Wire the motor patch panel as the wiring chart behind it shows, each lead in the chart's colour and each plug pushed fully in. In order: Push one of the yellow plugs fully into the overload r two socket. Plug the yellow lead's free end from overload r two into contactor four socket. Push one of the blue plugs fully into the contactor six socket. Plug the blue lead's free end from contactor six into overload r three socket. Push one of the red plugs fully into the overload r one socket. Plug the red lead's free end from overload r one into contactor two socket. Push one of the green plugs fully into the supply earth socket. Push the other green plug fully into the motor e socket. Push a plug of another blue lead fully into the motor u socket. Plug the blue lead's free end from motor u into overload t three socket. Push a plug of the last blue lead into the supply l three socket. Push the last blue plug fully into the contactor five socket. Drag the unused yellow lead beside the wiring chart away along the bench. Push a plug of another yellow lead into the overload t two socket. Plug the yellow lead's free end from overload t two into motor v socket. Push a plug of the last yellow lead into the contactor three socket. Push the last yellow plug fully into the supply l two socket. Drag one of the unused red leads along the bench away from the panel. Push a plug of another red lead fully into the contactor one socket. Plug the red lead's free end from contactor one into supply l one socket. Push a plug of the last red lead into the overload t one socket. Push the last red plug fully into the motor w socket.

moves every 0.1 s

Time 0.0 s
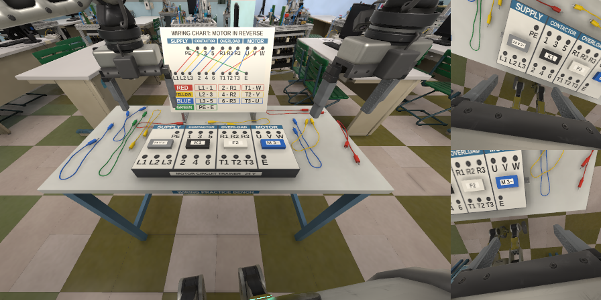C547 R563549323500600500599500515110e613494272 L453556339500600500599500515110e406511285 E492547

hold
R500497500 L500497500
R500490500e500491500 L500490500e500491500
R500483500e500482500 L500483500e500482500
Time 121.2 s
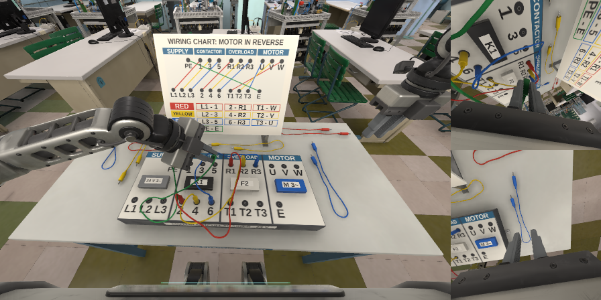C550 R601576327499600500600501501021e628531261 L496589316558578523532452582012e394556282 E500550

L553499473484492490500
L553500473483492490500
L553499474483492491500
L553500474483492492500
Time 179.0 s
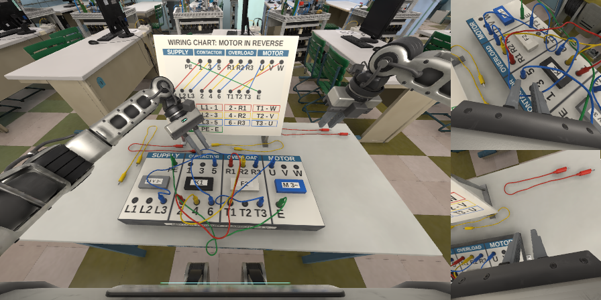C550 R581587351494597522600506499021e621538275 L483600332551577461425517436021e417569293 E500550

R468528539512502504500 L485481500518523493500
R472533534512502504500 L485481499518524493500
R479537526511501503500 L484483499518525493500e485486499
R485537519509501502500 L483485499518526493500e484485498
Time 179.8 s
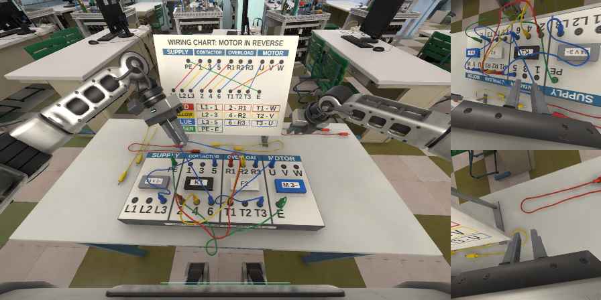C550 R569610366489591540599512498021e613549284 L467589331541586469414548519021e404558291 E500550

R500502500 L474498499516527495500
L472498500516527496500
L473497499515528496500e485490491
L475498497514529496500e484487490
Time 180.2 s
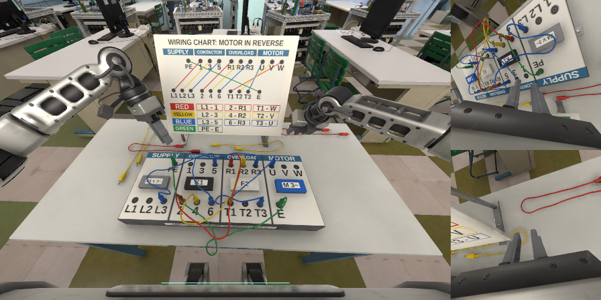C550 R569610366489591540599512498021e613550284 L456588330535590474434543561021e398556287 E500550

L476498497514529496500
L475498498514529497500
L475497498513529497500
L475497498512530498500
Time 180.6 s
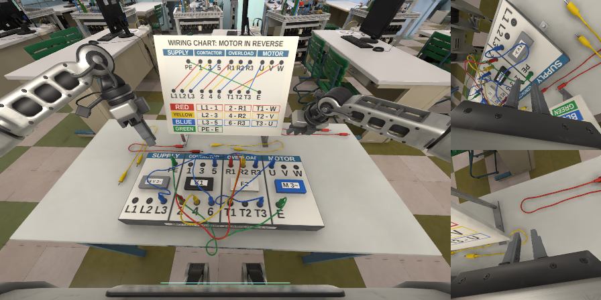C550 R569611366489591540599512498021e613550284 L447587329530593478464532588021e392553282 E500550

L475498498512530498500
L476498498512530498500
L475498498511530499500
L475497498510531500500
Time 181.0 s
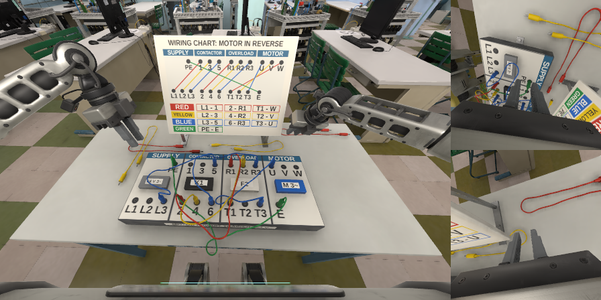C550 R569611366489591540599512498021e613550284 L435586328522596484512514598021e388550277 E500550

L475497498509531500500
L475498498509531500500
L475498497509531500500
L475497497509531501500
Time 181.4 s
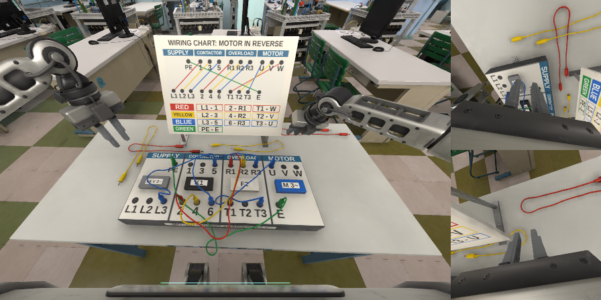C550 R569611366489591540599512498021e613550284 L424585327515598488554502584021e383548272 E500550

L475497498508531502500
L476497498507531502500
L475498498506531502500
L475497498506532502500
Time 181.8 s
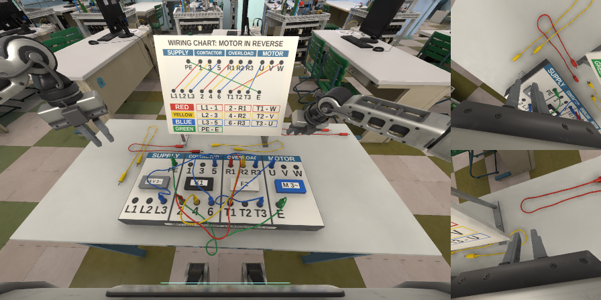C550 R569611366489591540599512498021e613550284 L413584326508599493586496551021e380545266 E500550

L475497498505532503500
L476496498505530504500
L479493498504526503500
L483490499503521503500
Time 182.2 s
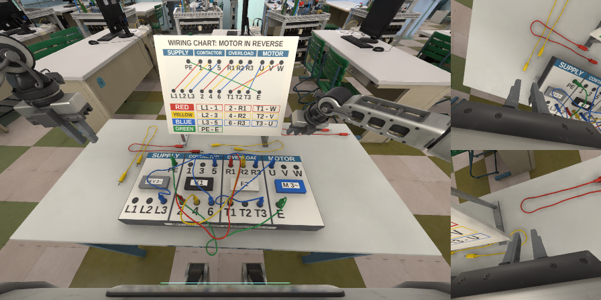C550 R569611366489591540599512498021e613550284 L405582325502600497599498516021e377543261 E500550

L489489500502515502500
L494490499501509501500
L498493499
L500496500
